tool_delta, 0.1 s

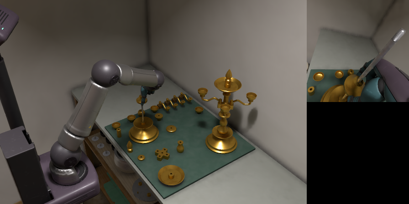R -85 1014 1423, -25 97 4, -5 -5 100, 32, tips 15 15 125, 15 78 125, 6 45 63, -10 43 56, -22 42 51. Base. Camera 1258, -2 59 81, 100 3 0

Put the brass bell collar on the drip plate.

R484497562500500500485t502520497i502479496m500500500r500500499l501499501
